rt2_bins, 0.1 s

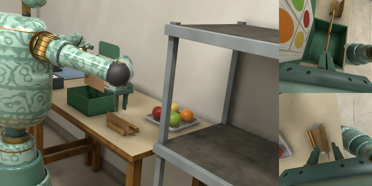R 389 -301 925, -1 0 -100, -100 -1 1, 40. L 459 119 978, 1 -53 -85, -100 -1 0, 2. Base. Camera -504 -1470 1472, 62 72 -30, 77 -63 8

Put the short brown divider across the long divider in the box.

0 128 128 125 128 128 128 163 127 128 125 128 128 128 255 128 128 128
